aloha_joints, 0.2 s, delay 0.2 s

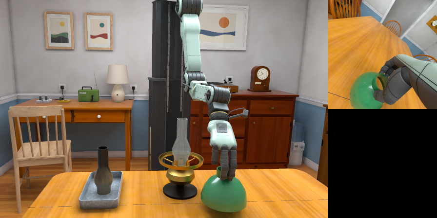R joints 16 17 76 -9 -57 16, 674 -178 891, 0 0 -100, 88 -48 0, 47, tips 20 21 149, 31 88 150, 8 87 150, -14 51 68. Torso joints 798. Camera 1336 -702 1246, -90 41 -18, 41 91 2
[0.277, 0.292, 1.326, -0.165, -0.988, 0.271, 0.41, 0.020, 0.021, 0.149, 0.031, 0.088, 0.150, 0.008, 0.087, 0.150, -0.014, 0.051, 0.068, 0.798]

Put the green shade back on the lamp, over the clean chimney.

[0.276, 0.314, 1.598, -0.144, -1.280, 0.222, 0.28, 0.021, 0.044, 0.145, 0.030, 0.077, 0.148, 0.008, 0.076, 0.147, -0.014, 0.052, 0.067, 0.798]
